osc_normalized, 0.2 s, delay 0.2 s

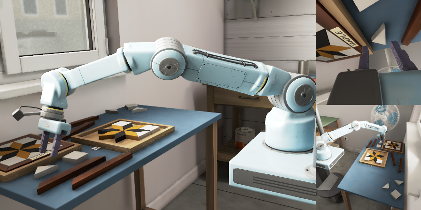R 626 501 838, 4 37 -93, -99 12 1, 47. Camera -136 1040 1146, 54 -81 -22, -84 -55 -4

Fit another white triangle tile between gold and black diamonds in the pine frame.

[-0.002, 0.038, -0.025, 0.022, -0.005, 0.031, -0.31]
